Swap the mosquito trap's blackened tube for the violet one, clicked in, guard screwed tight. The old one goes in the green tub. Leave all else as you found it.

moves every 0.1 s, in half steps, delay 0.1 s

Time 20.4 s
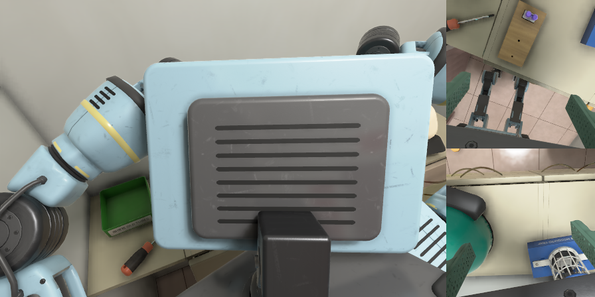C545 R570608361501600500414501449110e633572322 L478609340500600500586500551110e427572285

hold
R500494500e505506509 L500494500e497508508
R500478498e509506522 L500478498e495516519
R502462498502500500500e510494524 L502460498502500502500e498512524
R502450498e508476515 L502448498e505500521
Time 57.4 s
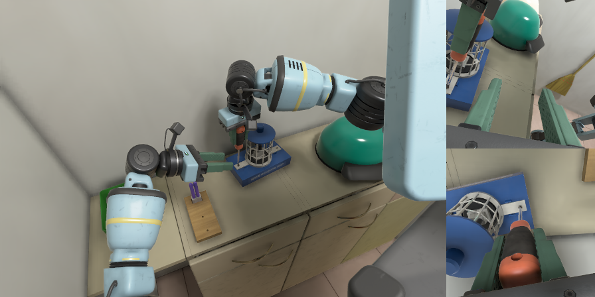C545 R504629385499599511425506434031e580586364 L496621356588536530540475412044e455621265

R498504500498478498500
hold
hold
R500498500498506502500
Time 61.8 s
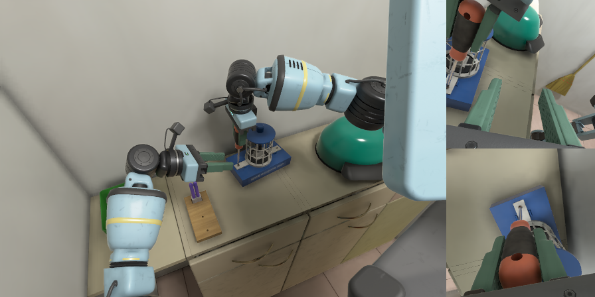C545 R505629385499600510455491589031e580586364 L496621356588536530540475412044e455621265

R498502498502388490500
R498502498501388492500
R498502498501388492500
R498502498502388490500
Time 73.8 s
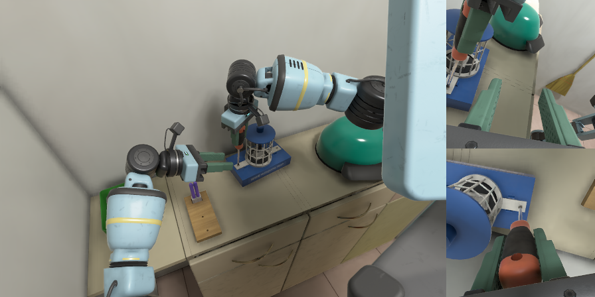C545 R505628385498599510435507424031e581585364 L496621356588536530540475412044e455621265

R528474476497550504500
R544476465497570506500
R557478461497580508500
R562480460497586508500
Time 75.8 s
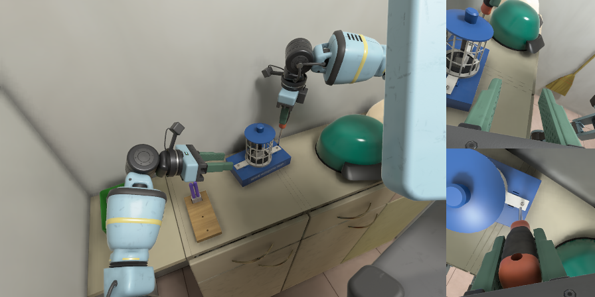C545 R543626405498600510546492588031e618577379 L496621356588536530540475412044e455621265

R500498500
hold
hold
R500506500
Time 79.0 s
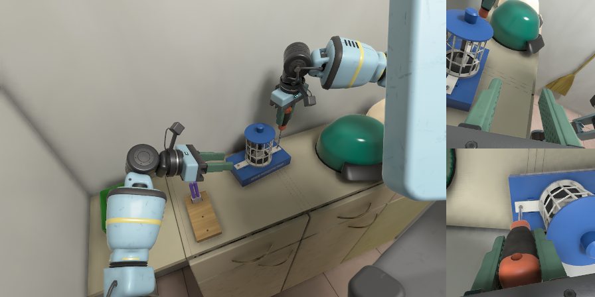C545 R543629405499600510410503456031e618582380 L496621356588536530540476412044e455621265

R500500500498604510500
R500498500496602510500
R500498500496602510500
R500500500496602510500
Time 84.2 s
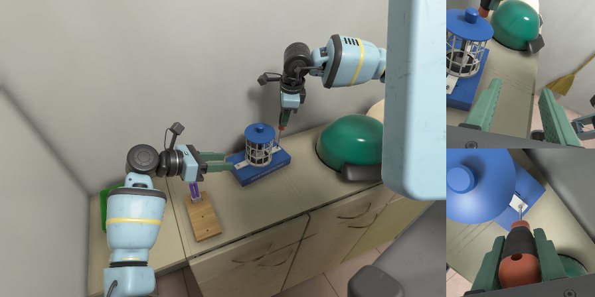C545 R542629405499599510532491594031e618579380 L496621356588536530540475412044e455621265

R502508500500512500500
R500506498503460496500
R500502498501418492500
R500502500502402490500
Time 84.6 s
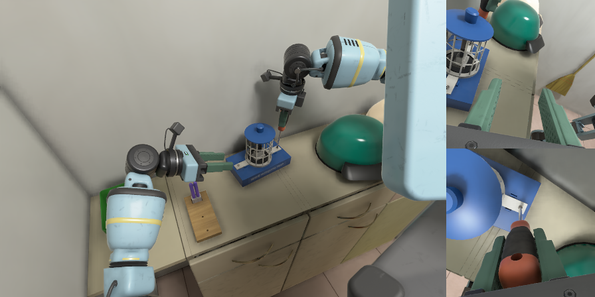C545 R543630405498599511527490596031e618580380 L496621356588536530540476412044e455621265

R500502500502398490500e500502500
R500502500502396490500
R500502500502396490500
R500502500502398490500
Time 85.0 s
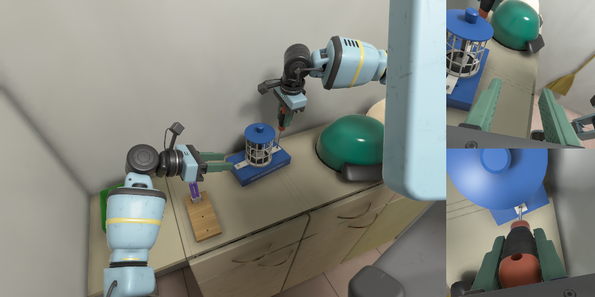C545 R542630406498599510460490591031e618580380 L496621356588536530540476412044e455621265

R500502498502398490500
R500502498502398490500
R498502498502398490500e498500500
R498502498502398490500
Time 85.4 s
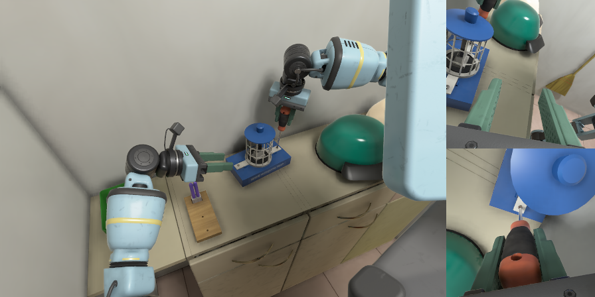C545 R542630405499599511404496527031e618581380 L496621356588536530540475412044e455621265

R498502498502396490500
R500502498502396490500
R500502498502398490500
R500502500502398490500
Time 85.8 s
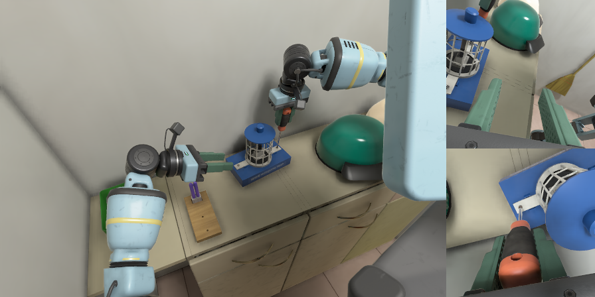C545 R542630405499599511413504451031e618582380 L496621356588536530540475412044e455621265

R500502500501406492500
R500498500499446496500
R500492500498496500500
R500492500497542504500e498488498
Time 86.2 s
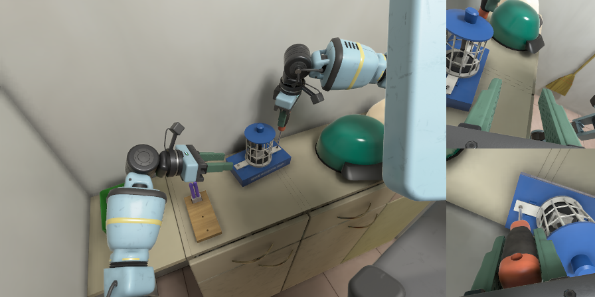C545 R542630405498599510449508414031e618583381 L496621356588536530540475412044e455621265

R500494500497574506500
R500498500497592508500
R500498500498600510500
R502498500498602510500
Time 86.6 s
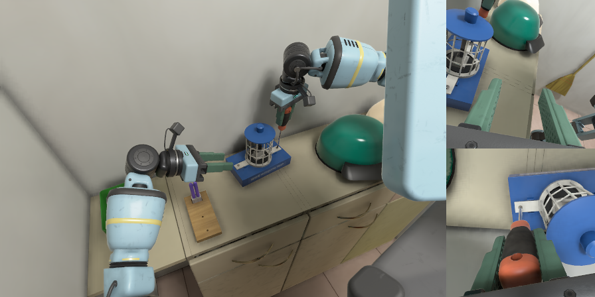C545 R542629405499600509415504448031e617581380 L496621356588536530540475412044e455621265

R502498500496602510500
R500498500496602510500
R500500500496602510500e500490498
R500500500498602510500
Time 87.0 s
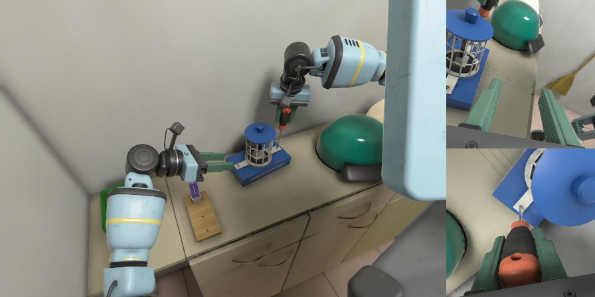C545 R543629405499600510403496523031e618581380 L496621356588536530540476412044e455621265

R500498500498602510500
R500500500496602510500
R500500500496602510500
R500500500496602510500
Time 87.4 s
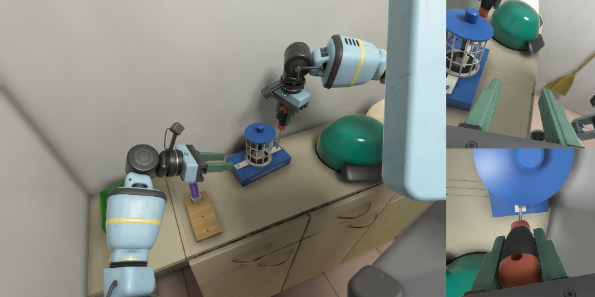C545 R542629405498599510448491585031e618580380 L496621356588536530540475412044e455621265

R500498500496602510500e498490498
R500498500496604510500
R500498498497596508500
R500506498499558504500
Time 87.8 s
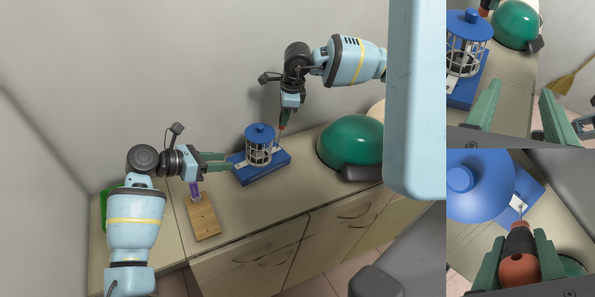C545 R543629405498600510532491594031e618578380 L496621356588536530540476412044e455621265

R500508500500514502500
R500506500500460498500
R500504500501418492500
R500502498502400490500
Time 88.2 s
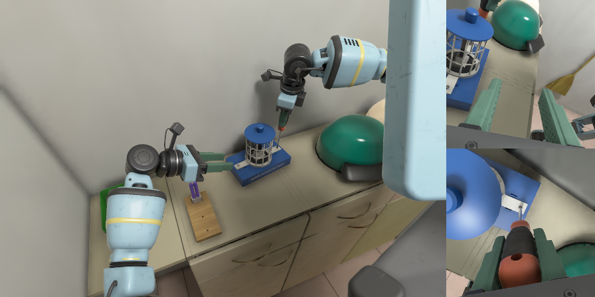C545 R543630406498599510527491596031e618579380 L496621356588536530540475412044e455621265

R500502500502398490500
R500502500502398490500e500500500
R500502500502398490500
R500502498504398490500
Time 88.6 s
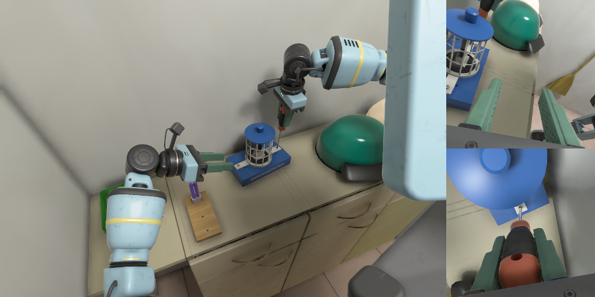C545 R542630406498599510451490587031e618580380 L496622356588536530540475412044e455621265

R500502498502396490500
R500502500502398490500
R498502498502398490500
R498502498502398490500
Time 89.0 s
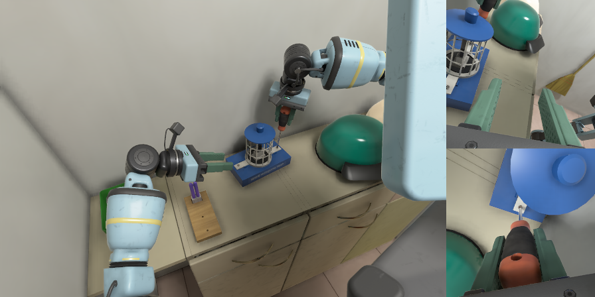C545 R542630405498599511404496527031e618581380 L496621356588536530540475412044e455621265

R498502498502396490500e498500500
R500502498502396490500
R500502498502396490500
R500502500502398490500
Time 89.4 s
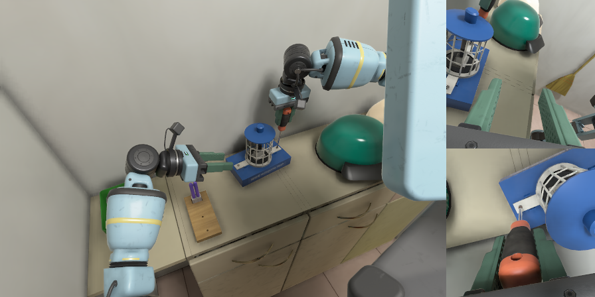C545 R542630405499599511413504451031e618582380 L496621356588536530540476412044e455621265

R498502500502406490500
R498502500499442494500
hold
R500502498
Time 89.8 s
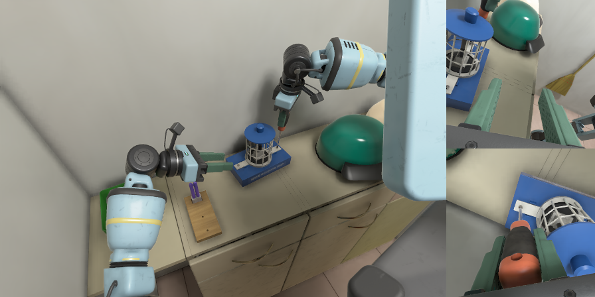C545 R542630405499599510452509413031e617583380 L496621356588536530540475412044e455621265

hold
hold
R500498500498504502500
R502492500498516502500
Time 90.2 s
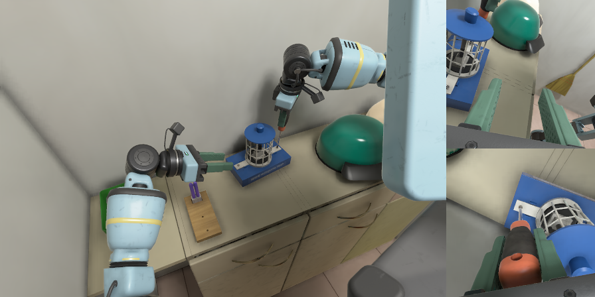C545 R542630405499599511452509413031e618583381 L496621356588536530540475412044e455621265

R502492500497546506500
R500494500497576508500e500490498
R500498500497592508500
R500498500497598508500
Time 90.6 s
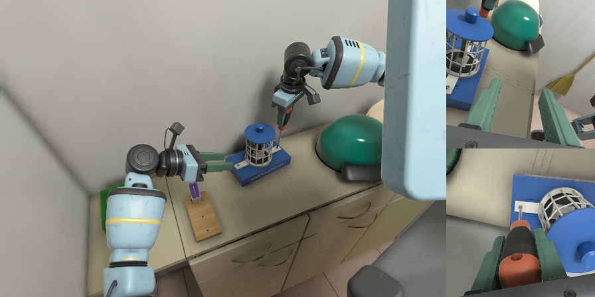C545 R542629405498600510426505433031e618582380 L496621356588536530540475412044e455621265

R500498502498602510500
R500498500498602510500
R500498500496604510500
R500500500496604510500e498490498
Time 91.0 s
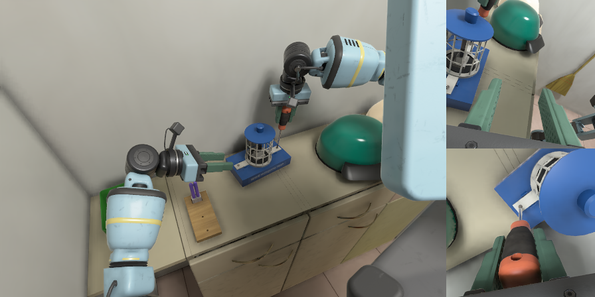C545 R542629405499600510401497513031e618581380 L496621356588536530540476412044e455621265

R500500500496602510500
R500498500498602510500
R502500500496602510500
R500500500496602510500
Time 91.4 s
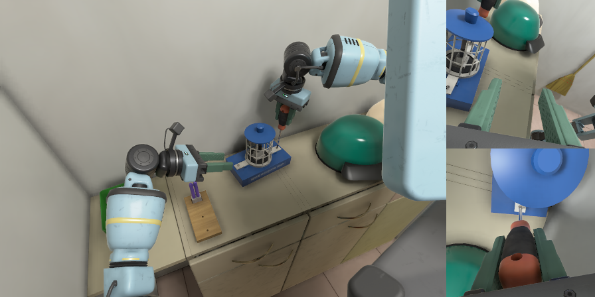C545 R542629405499599510432492573031e618580380 L496621356588536530540476412044e455621265

R500500500496602510500
R500498498498602510500
R500498500498604510500e503486496
R500500500497596508500
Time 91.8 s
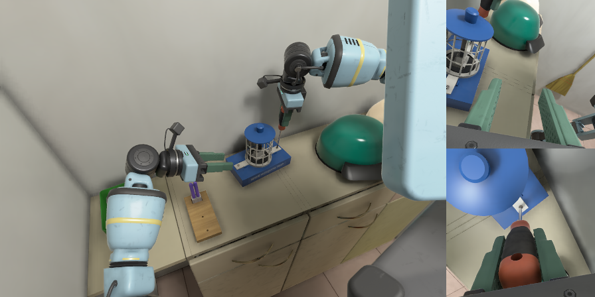C545 R543629405498599510513490599031e618578380 L496621356588536530540475412044e455621265

R500504498497558506500
R500510500500514502500
R500506500501460496500
R500502500501418492500
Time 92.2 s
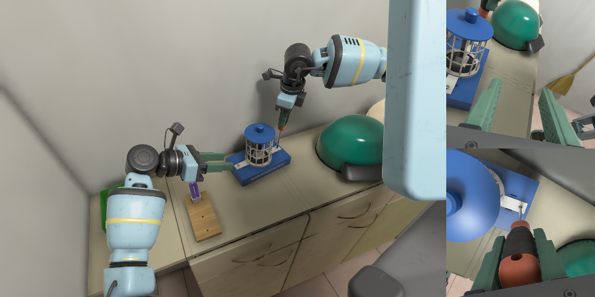C545 R543630406498599510542491590031e618578380 L496621356588536530540475412044e455621265

R500502500502400490500
R500502500502398490500
R500502500502396490500
R500502500502398490500
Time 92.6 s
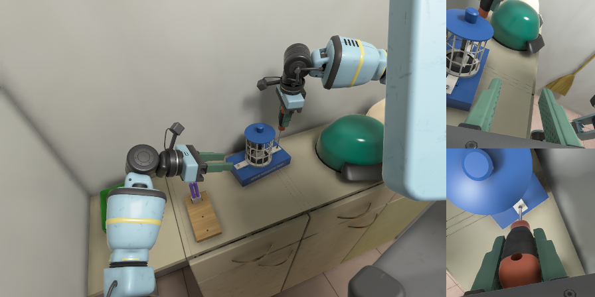C545 R542630406499599510469490594031e618580380 L496621356588536530540475412044e455621265

R500502498502398490500e500500500
R500502498504398490500
R500502498502398490500
R500502500502398490500
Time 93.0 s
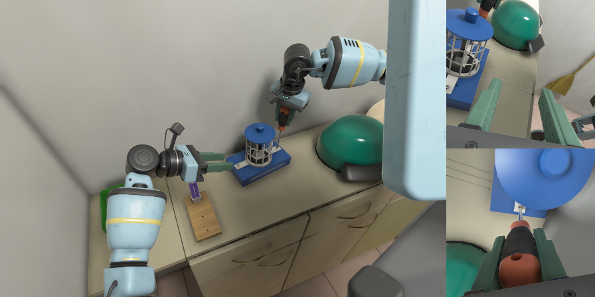C545 R542630405498599511411494545031e618581380 L496621356588536530540475412044e455621265

R498502498502396490500
R498502498502398490500
R498502498502398490500
R500502498502398490500e500500500
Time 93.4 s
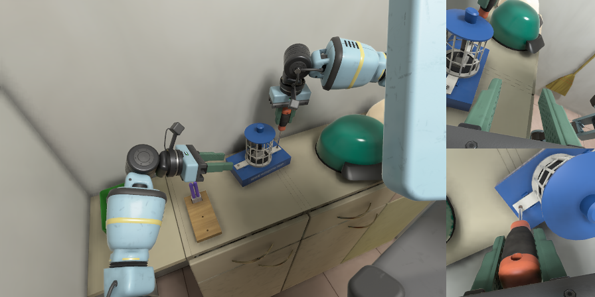C545 R542630405499599511405502469031e618582380 L496621356588536530540475412044e455621265

R500502498502398490500
R500502500502404490500
R500498500499444494500
R500492500498494500500
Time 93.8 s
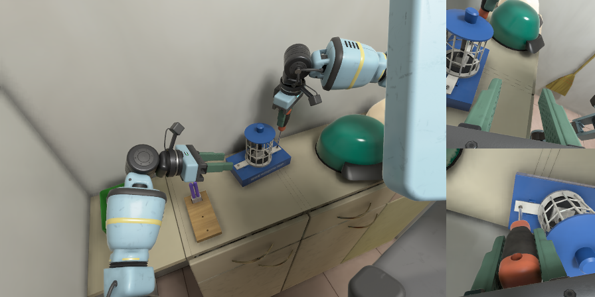C545 R542630405499599511448508415031e618582380 L496621356588536530540475412044e455621265

R500492500497542504500
R500494500497576508500
R500498500496594510500
R500498500496600510500e502490498
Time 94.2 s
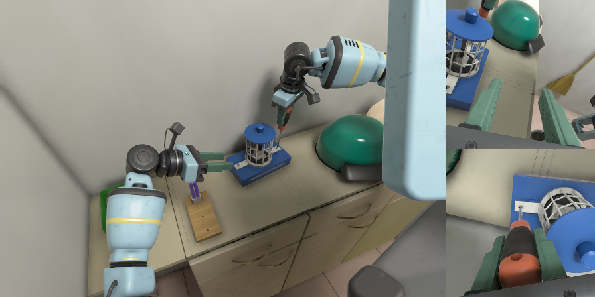C545 R542629405499600510420505440031e618582380 L496621356588536530540476412044e455621265

R500500500496602510500
R500498500499602508500
R502498500499602508500
R500498500496602510500
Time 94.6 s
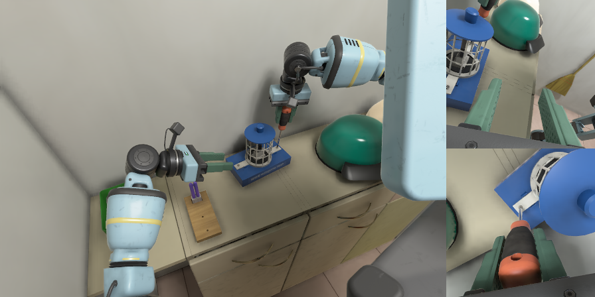C545 R542629405499599510401498513031e618580380 L496621356588536530540475412044e455621265

R500500500496602512500
R500500500496602510500e498490498
R500500500496602510500
R500498500498602510500
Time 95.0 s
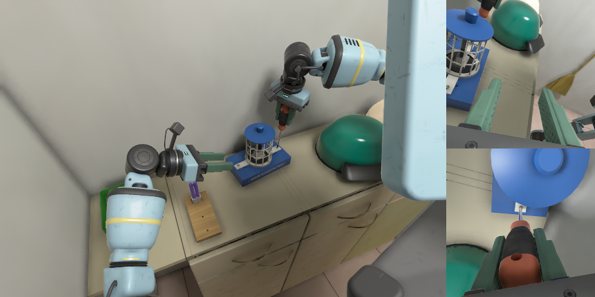C545 R543629405499600509439492579031e618579380 L496621356588536530540476412044e455621265

R500500500499602508500
R500498500496602510500
R500498500496602510500
R502500500497596508500
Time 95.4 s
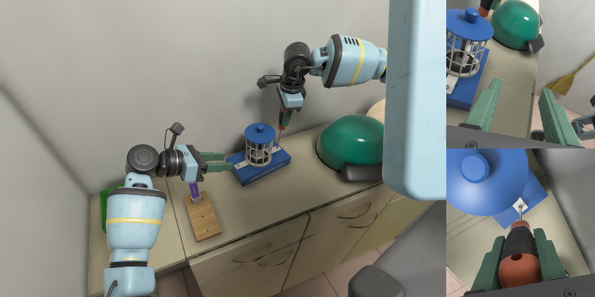C545 R543629405498600510513491599031e618579380 L496621356588536530540475412044e455621265

R500504500499560506500
R500508500500514502500
R500506500501460496500e498498500
R500502498501418492500
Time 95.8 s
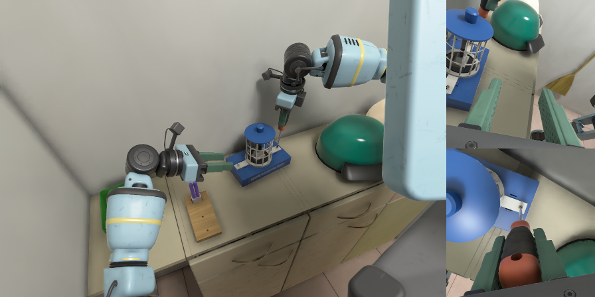C545 R543630406498599510542492590031e618578380 L496621356588536530540476412044e455621265

R500502498504400490500
R500502500502398490500
R500502500502396490500
R500502500502398490500
